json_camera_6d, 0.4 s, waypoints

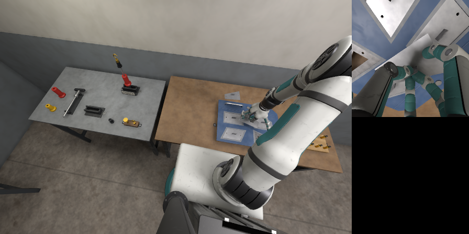R 485 8 899, 0 43 90, 46 -80 39, 1, tips 0 -5 144, 43 -14 146, 6 8 142, -6 8 142, -113 -36 129. Base. Camera 922, 0 -44 -90
{"arm": {"position": [0.485, 0.008, 0.899], "rotation": [-0.889, -0.413, 0.198, 0.458, -0.800, 0.387], "gripper": 0.001, "thumb": [0.000, -0.005, 0.144], "index": [0.043, -0.014, 0.146], "middle": [0.006, 0.008, 0.142], "ring": [-0.006, 0.008, 0.142], "little": [-0.113, -0.036, 0.129]}, "base": [0.000, 0.000, 0.000]}

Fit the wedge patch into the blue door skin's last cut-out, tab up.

{"arm": {"position": [0.564, 0.099, 0.862], "rotation": [-0.981, -0.177, 0.085, 0.196, -0.880, 0.433], "gripper": 0.000, "thumb": [0.000, 0.003, 0.138], "index": [0.043, -0.014, 0.147], "middle": [0.001, 0.003, 0.138], "ring": [-0.002, 0.003, 0.138], "little": [-0.113, -0.037, 0.129]}, "base": [0.000, 0.000, 0.000]}
